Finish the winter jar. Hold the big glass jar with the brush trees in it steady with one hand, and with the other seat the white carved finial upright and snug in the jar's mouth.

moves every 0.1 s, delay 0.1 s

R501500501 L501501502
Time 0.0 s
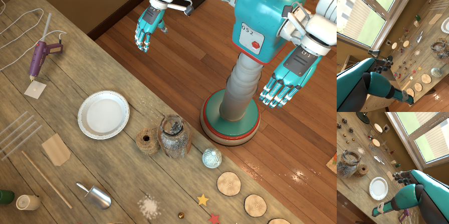C567 R481632359500600500430500429063t510492581i514569582m503570583r492570580l481569568e493626417 L542607310500600500570500571063t510508581i514431582m503430583r492430580l481431568e582610345

Rt500499500i500502500
Rt500495498i500507497m500504498r500502499
Rt500489494i500513493m500510495r500507496l500504498
Rt499486491i500515490m500513492r500511494l500507495 L502500502
Rt500488490i500513490m500512491r500515490l499511491
Ri500510492m500509493l498511489
Ri500506494r500507494
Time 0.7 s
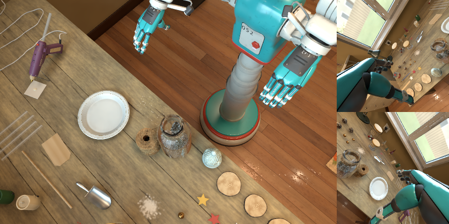C567 R481632359500600500430500429063t509479573i514583575m503582575r492581574l481575563e493626417 L542606310500600500570500571063t510508581i514431582m503430583r492430580l481431568e582610345

Rm500503498l499504495
Ri500502497
Ri500502497l499502497
Ri500502497 Lt500501500i500499500
Ri500502497 Lt500505498i500494497m500497498r500499499
Ri500502497 Lt499511494i500488493m500490495r500494497l500497498
Ri500502497 Lt500514491i500485490m500485491r500489494l500494496
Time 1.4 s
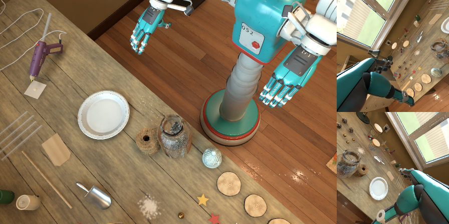C567 R481632359500600500430500429063t510476569i513587572m502588571r492588568l480582556e493626417 L542606310500600500570500571063t510510580i514428581m503429582r492429580l481431568e582610345

Ri501502498 Lt499512491i500486490m500486491r500487492l499489491
Lt499507493i500491492m500491493r500488491l498489490
Li500494494
Lt501501498i500497496m500498498r500496496
Rl500501498 Li500497496l500497497
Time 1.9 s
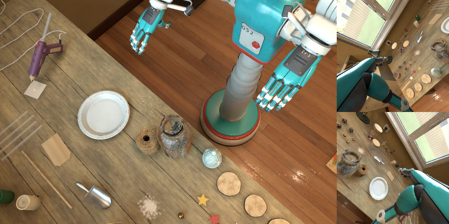C567 R481632359500600500430500429063t510476569i514587572m502588571r492588568l479582556e493626417 L542606310500600500570500571063t509524570i514414573m503413571r492413569l480419557e582610345

Ri500502497 Li500498497
Ri500502497 Li500498497
Ri500501498 Li500498497
Ri500501498 Li500498497
Ri500501498 Li501498497
Ri500502497 Li501499497
Ri500502497
Ri500502497
Ri500502497 Li500500499
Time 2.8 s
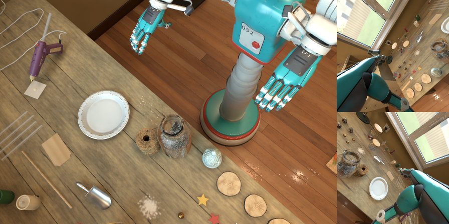C567 R481632359500600500430500429063t510476569i514587572m502588571r492588568l480582555e493626417 L542606310500600500570500571063t510524569i514413570m503412571r492412568l480417555e582610345

Ri500502497
Ri500502497
Ri500502497
Ri500502497
Ri500502497
Ri500502498
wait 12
Ri500501498
R501500501499500500500i500501498 L501502501
R501503500497501499500i500501498 L502507500501499502500
R501508499495502497500i501501498 L502515499502497504500
R501515497491504495500 L503528496504495508500
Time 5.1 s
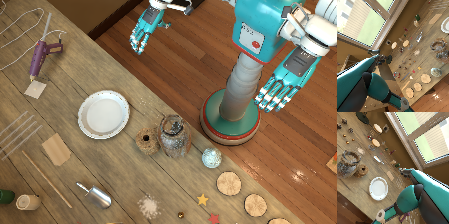C567 R481632359500600499430500429063t510476569i513588571m502588571r492588568l480583555e492626417 L542607310500600500570500571063t510524569i514413570m503412571r492412568l480417555e584610344

R501521495487506493500 L504539495506494510500
R501524494485507491500 L504546494506493512500
R501525494484507491500 L504549494507493513500
R500525494483507491500 L503550494507493514500
R500525494483507491500 L503550495507493514500
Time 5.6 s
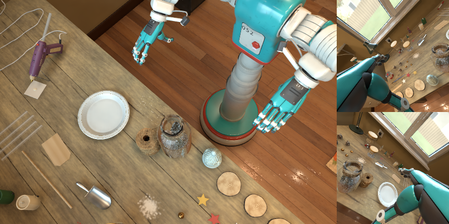C567 R481643355512596476422494437063t510476569i514587572m502588571r492588568l480583555e487635423 L543628306481598509561505579063t510524569i514413570m503412571r492412568l480417555e604623333

R500525493484506491500i500501498 L503550495507492513500
R501525493484506491500i500501498 L503550495507492513500
R501526493484507491500i500501498 L502550494507493513500
R500526493484507491500i500502497 L502549494507493513500
R500526493484507491500i500502497 L502550494508492513500
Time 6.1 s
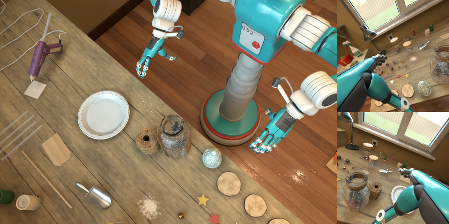C567 R482656350522582447414491450063t510476569i514587572m502588571r492588568l480583555e484647429 L543654303456588516548508588063t510524569i514413570m503412571r492412568l480417555e617641329

R501525493484507491500i500502497 L501550494508492514500
R501525492484507492500i500502497e500520501 L501550494507492514500
R501525492484507492500i500502497e501522498 L501550494506492513500
R502525492484507491500i500502497e502525496 L500549495506492513500
R502524491484507491500i500502497e503526495 L499547496507493513500
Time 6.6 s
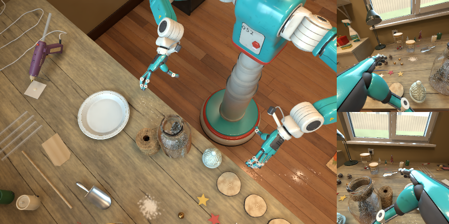C567 R482669345526559424407493463063t510476569i514587572m502588571r492588568l480583555e483658431 L543680299433572519533506594063t510524569i514413570m503412571r492412568l480417555e623652330

R502522490485506492500i500502498 L497542497506494511500
R502519491486506493500 L496538498506494510500
R502515493489505494500 L495530500505495508500
R502510495492503496500 L496521501503497506500
R501505497496502498500 L498511501501498503500
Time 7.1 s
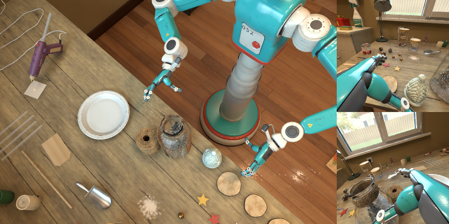C567 R483680339524535409403499474063t510476569i514587572m502588571r492588568l480583555e486671429 L541701297419556517522501598063t510524569i514413570m503412571r492412568l480417555e618660328

hold
Ri500501498
Ri500501498
Ri500501498
Ri500502497
Ri500502497
R500499502 L501499503
Ri501502497
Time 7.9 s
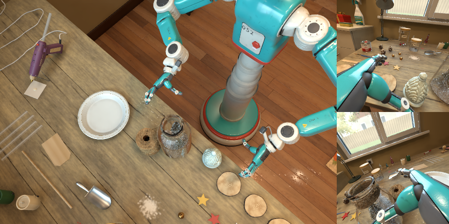C567 R483681338523531408403500476063t510476569i513587572m502588571r492588568l480583555e487674427 L541703297417553517520500598063t510524569i514413570m503412571r492412568l480417555e617662328

R501498502i501502497
R501499502i500502497
Ri500502498
hold
hold
hold
hold
hold
Ri500501498
Ri500501498
Ri500501498
Ri500502497
Ri500502497
hold
hold
Ri501502497
Ri501502497
Ri500502498
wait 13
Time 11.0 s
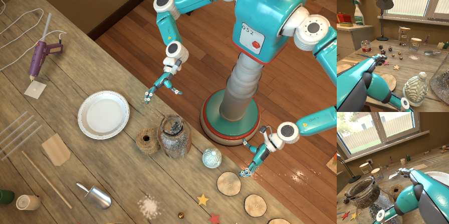C567 R483681338523531408403500476063t510476569i514589571m502588571r492588568l480583555e487674428 L541703297417553517520500598063t510524569i514413570m503412571r492412568l480417555e618662328

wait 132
R502500496 L497505503500500501500e497509500
R504501490t500500501i500500499 L492512504t500499501r500501501l500500501e492516499
R506504481i500500499 L485523505t500500501i500501501m500501501e485525499
R507506475t500502502i500497501m500497502r500497503l501498502 L478530507t500499501i500500501m500501500r500502502l500501501e478533501
R508507473t500502502i501498500 L473534508t500492506i500504503m500503501e473538504
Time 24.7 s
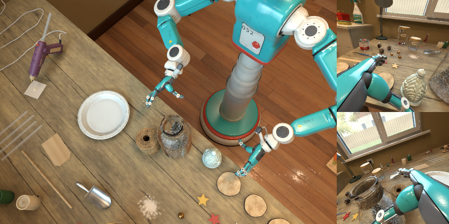C567 R484682334523531408403500476063t510476570i513587572m502588571r492588568l480583555e487675423 L537708298417553517520500598063t510524570i514413570m503412571r492413569l480418555e615668328

R508507475499500500500t500503503i501495503m500495504r500495504l501497504 L471532509t500499502i500504504m500504504r500504503l501502503e471537507
R506506479t500503503i500497501m500496503r500496503 L473525509500500500500t500496503i500503502m500501501e471531508
R505505483i500497501m500496503r500496503l500499501 L476518508t500486507i499508504m500505502r500503503l501502503e474523508
R504503489t500502502i500500499l500499501 L484511506t500499501i500502501m500503502e481515506
R502502494t500502501i500501498 L491506504500500500500t500492504i500507504m500504502r500501501e487509504
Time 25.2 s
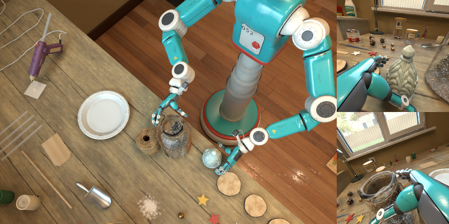C567 R488685321523531408403500476063t510480574i514580577m503582575r492582573l481579559e492678410 L523723301417553517520500598063t510517575i514418574m503416573r492417572l481420558e602685331

R501501498i500502498 L496502502t502476506i500515505m500508503r500505503l501504504
Ri500502498 Lt504458505i499523506m500513504r500501500l500501500
Ri500502498 Lt500511494i500493497m500498500
Ri500502498 Lt499524489i500488495
Ri500502498 Lt498529486i501488494m500491497r500499499
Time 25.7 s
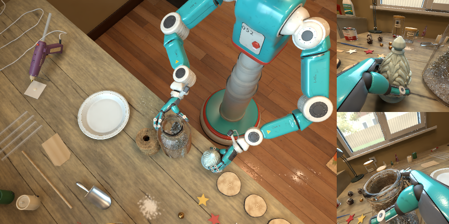C567 R488686319523531408403500476063t510482575i513578578m503581576r492581574l481578560e493678408 L520725302417553517520500598061t512498583i513428579m503425578r492419574l481423561e599687332

Rt500500501i501503498m500498502r500498501l500498502 L501499502t499511494i501497498m500498500r500500501l500500499
Rt500502502i501502499m500497502 L499499501t500497501i500503501r500502502
Rr500498501 L496499499t500486508i500509505m500505502
Rt500502501i500501499 L495499499t500496502i500503502m500502501l500499499
Lt500497502i500499500
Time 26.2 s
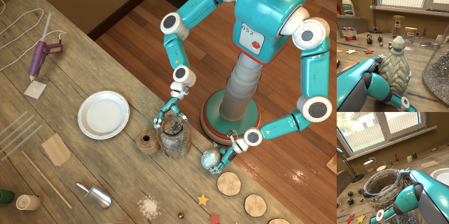C567 R488686319523531408403500476063t510483577i514580577m503578578r492579575l481576562e493678408 L520725301417553517520500598063t510518575i514421576m503420577r492420575l482424562e598687332

Ri500499500 Lt500491503i500504501m500504501
Ri500497501m500499501r500499501 Lt500502499i500500501m500501501r500501501l499500500
Rt500504502i500490505m500495503r500495503l501496503 Lt500499500i500503502m500504503r500506503l500510507
Rt500504502i500492504r500495503 Lt500501500i500502502m500503503r500506503
Rt500504502i500493503m500495503r500494503l500496503 Li500505503m500504503r500506503l500508505
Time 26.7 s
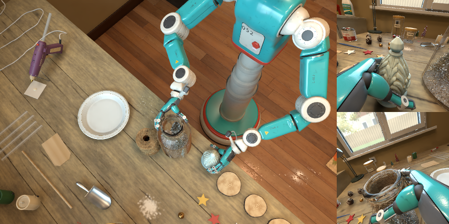C567 R488686319523531408403500476063t510485577i514576579m503577579r492577576l481575563e493678408 L519725301417553517520500598063t510514578i514423578m503423578r492422576l481426564e597687332

Ri500495502m500495502r500495502l500496503 Li500505503m500505503r500505503l500504502
Rt500502501m500495502r500495502l500496503 Lt500498501m500505502r500504502l500505502
Ri500502500m500495501r500496501l500495503 Lt500498501i500500499m500506501r500505501l500505502
Rt500504502m500495500r500494501l500496502 Lt500496502i500499499m500506500r500505500l500505501
Rt500504502m500499500r500495500 Lt500496502m500506500r500505500l500499500
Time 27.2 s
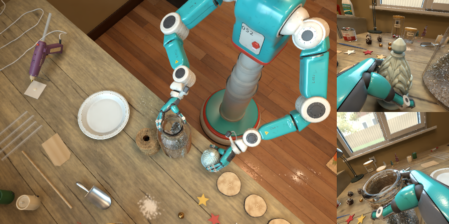C567 R488686319523531408403500476063t510489580i514571582m503569583r492569580l482568568e493678408 L519725301417553517520500598063t510511580i514429581m503431582r492431580l482440572e597687332

Rt500505502m500501500r500498500 Lt500499500m500506500r500505500
Rt500507502i500495502m500497501l500498501 Li500499500m500506501r500506500
R501499501t501520503i499488503m500492500r500496501 Lt500488503i500505502m500504501r500501500l500496498
Rt501532501i499481504m500488500r500494501 Lt500474503i499512503m500506500r500499500
Rt502534500i499481503m500487500r500493501 Lt501463500i499517503m500509499r500499500
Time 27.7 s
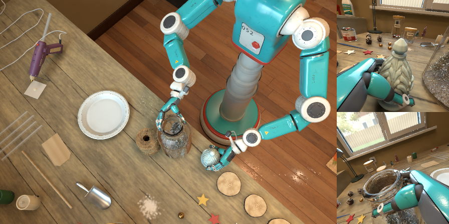C567 R488686319523531408403500476063t509492581i514571582m503569583r492568580l482565569e493678408 L519725301417553517520500598063t510509580i514427580m503436583r492437580l482439571e597687332

Rt502536500i500481503m500486500l500498501 Lt500469500m500513499r500508501l499498499
Rm500485500 Lt500468497i500517503m500521497r500510501l499503501
Rr501493501 Lt499469497
Rt502538499i500479502m500486499r500495501l500498501 Lt499468497m501521497
Lt499466497m501519497r501508500
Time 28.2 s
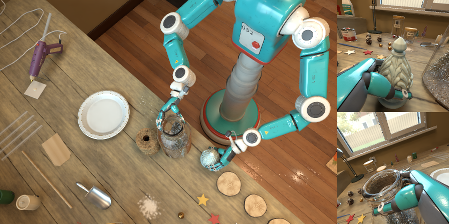C567 R488686319523531408403500476063t509493581i514569582m502568583r492567580l482562571e493678408 L519725301417553517520500598058t511503582i514435583m502435583r491436580l482440572e597687332

hold
L501498502
L501491502
L500480501t499465497i498514502m501518498l501499500
L500464501500501500500
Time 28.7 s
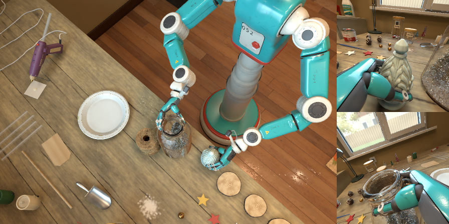C567 R488686319523531408403500476063t509493581i514568582m502567582r491567580l482561571e493678408 L519723301417553517520500598058t511504582i515436583m502436583r491437580l482441572e598686331

L500452501500502500500
L499445502500504500500
L497443503500505500500
L495443504500506500500t502464498m501516498l499502501
L493444506500506500500e497464492
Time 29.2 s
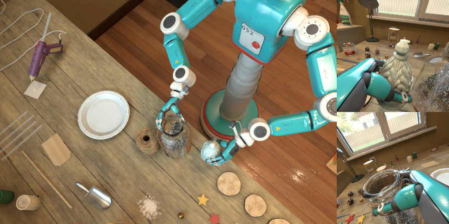C567 R488686319523531408403500476063t509493581i514568582m502567582r491567580l482561571e493678408 L518697302418553522525500597060t508505581i514433583m502437583r491437580l483440572e602670324

L489444507500505500500e493466494
L485445509500505500500e486468495
L480447513500506501500e481472497
L475451515500506501500
L468460519500505500500
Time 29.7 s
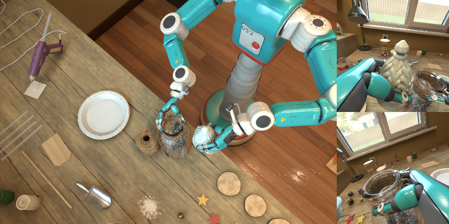C567 R488686319523531408403500476063t509493581i514568582m502567582r491567580l482561571e493678408 L510670306420553530535500594060t509505581i514433583m502437583r491437580l482441572e598653321

L462471522500505500500
L460486524500504500500
L463500522500503501500t503464498l501501500
L474508516e471504506
L486510510e483504504
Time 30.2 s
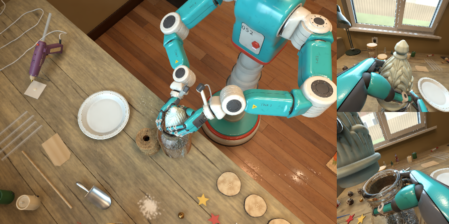C567 R488686319523531408403500476063t509493581i514568582m502567582r491567580l482561571e493678408 L490661316423552536542500591060t510505581i514433583m502437583r491437580l482441572e580648323

L496506505e491503502
Le496502501
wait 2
L501499501
hold
L501501501i498515502m500516498r502507500l500499500
L502503501500500501500
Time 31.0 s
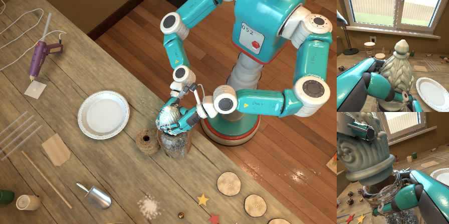C567 R488686319523531408403500476063t509493581i514568582m502567582r491567580l482561571e493678408 L488664317423552536542500591060t510505581i514433583m502437583r491438580l482441572e576649323

L501504501501500502500
L501506501501500502500i499514502l500502501
L501507501
L502507502500500501500
L502507502t500465498
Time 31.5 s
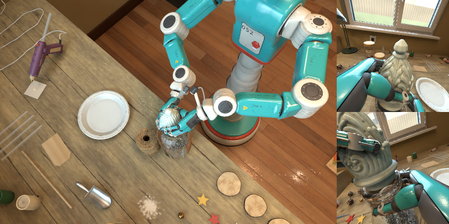C567 R488686319523531408403500476063t509493581i514568582m502567582r491567580l482561571e493678408 L487667317421550536542500591059t511505581i513434583m501437583r491438580l482441572e576651323

L502508501
L501508501
L501507501
L501504502
hold
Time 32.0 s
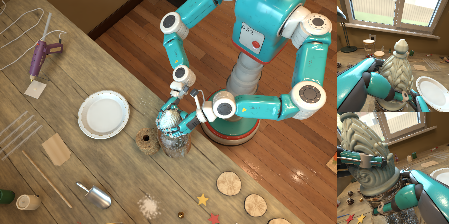C567 R488686319523531408403500476063t509493581i514568582m502567582r491567580l482561571e493678408 L487671317421549536542500591059t510505581i514434583m502437583r492437580l482441572e577654323

L501502501
Lt499465498i499513502m501516498r501508501l499501500
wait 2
Lt499475501i498509502m501511499r501505500
Lt499493501i499503501m500503500r500501500
Lt500501500i500499500m500499500r500499500l500498500
Lt500503500i500498499m500496500r500496500l500496499
Lt500504499i499496498m500494499r500493500l500494497
L501501502t499509495i499487492m500487495r500487496l500485491
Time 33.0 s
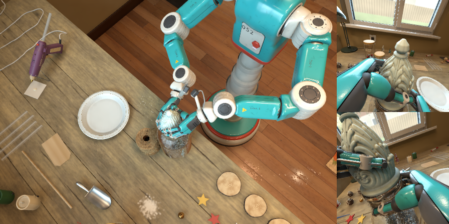C567 R488686319523531408403500476063t509493581i514568582m502567582r491567580l482561571e493678408 L487671317421549536542501591063t511509581i515431582m503435583r492436581l482440572e577654323

Lt498507495i499486490m500490495
Lt498506495i499488490r500493496l499489493
Rt502537500i499481503m501487500r501496501 L502499501t499500500i500500499
Rt501523502i500491501m500495499r501502499l500506497 L507496499t502498502i500504503m500499500
Rt501502500i500506496m500509495r500511495l499513492 L513492496t501497502
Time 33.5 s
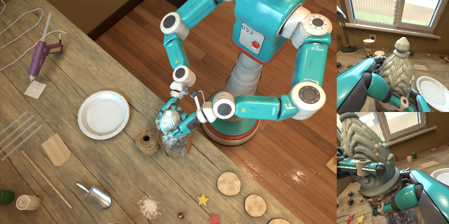C567 R488686319523531408403500476063t509493581i514568582m502567582r491567580l482561571e493678408 L487671317421550536542500591063t509518576i514418573m503423578r492423576l482426564e577654323

Rt501487493i500514491m500515492r500515492l499518487 L522486491t500499500i500503502
Rt503483490i500515491m500515492r500512494l499513490 L529481488e526485495
Rt499484489r500508495l499507493 L534477487
R500498504t499494494m500504498 L535476486
R499497509t499500499i500501500m500501500 L533476486
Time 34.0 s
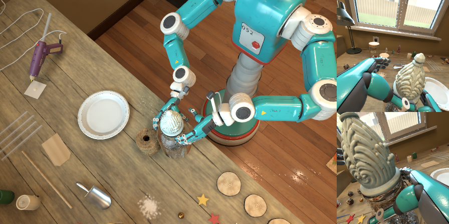C567 R488686319523531408403500476063t511478573i514583573m502583574r492582573l480580559e493678408 L499664312421549536542500591063t510516577i514423578m503422579r492422576l481425563e588649321

R497494518 L530478488
R493491532 L522484493
R490489543i500499500 L513490497
R489489548e487488544 L505495500
R490490546
